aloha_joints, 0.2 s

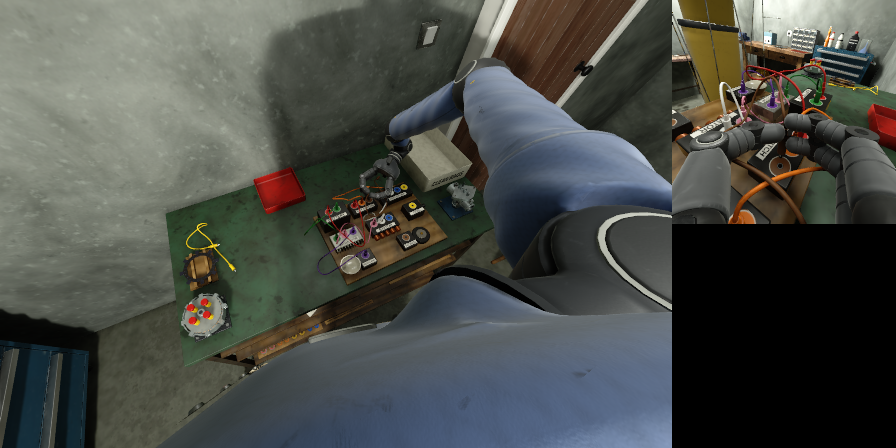R joints 76 38 -140 53 -54 94 65, 653 -406 927, -48 83 -28, 85 52 7, 0, tips 0 -10 160, 15 10 160, -15 13 160. Torso joints 942. Base. Head -24 58. Camera 122 -36 1743, 48 -21 -85, -40 -92 0
[1.328, 0.664, -2.445, 0.927, -0.946, 1.647, 1.137, 0.00, 0.000, -0.010, 0.160, 0.015, 0.010, 0.160, -0.015, 0.013, 0.160, 0.942, 0.000, 0.000, 0.000, -0.411, 1.012]

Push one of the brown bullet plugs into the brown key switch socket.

[1.329, 0.666, -2.443, 0.929, -0.948, 1.643, 1.135, 0.00, 0.000, -0.006, 0.156, 0.015, 0.008, 0.159, -0.015, 0.009, 0.159, 0.942, 0.000, 0.000, 0.000, -0.412, 1.012]
